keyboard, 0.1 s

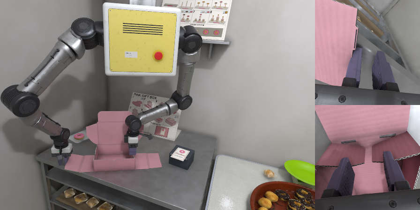R -111 641 991, -2 100 2, 16 2 -99, 48. L -487 701 932, 0 100 0, -99 0 -15, 20. Base. Camera 722, 2 34 94, 100 -5 0

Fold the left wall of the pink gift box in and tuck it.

R> z3 L> d7 r13 w2
